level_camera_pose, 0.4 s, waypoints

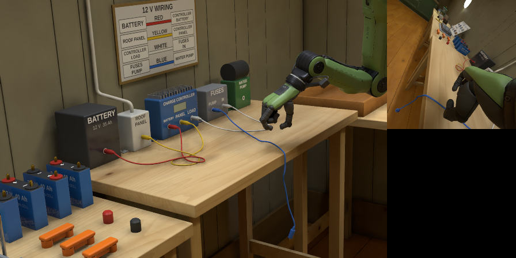R 216 470 1620, -12 99 8, -91 -8 -41, 13, tips 17 27 107, 17 67 108, 6 43 74, -10 41 66. Base. Camera 530, -2 27 96, 100 6 0
R554617655488599508409492459013t500500500i500500500m500500500r500500500 B500500500

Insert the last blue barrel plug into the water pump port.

B500500465
